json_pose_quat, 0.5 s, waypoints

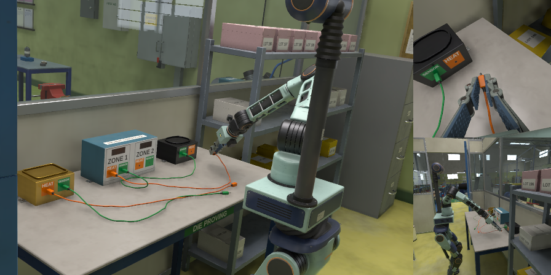R 587 -352 900, 65 -28 -71, -39 -92 0, 13. Base. Camera -567 1318 1515, 56 -78 -27, -79 -61 11
{"arm": {"position": [0.587, -0.352, 0.900], "rotation": [0.077, 0.906, -0.181, 0.374], "gripper": 0.013}, "base": [0.000, 0.000, 0.000]}

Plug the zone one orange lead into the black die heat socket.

{"arm": {"position": [0.632, -0.330, 0.889], "rotation": [0.014, 0.924, -0.025, 0.382], "gripper": 0.000}}
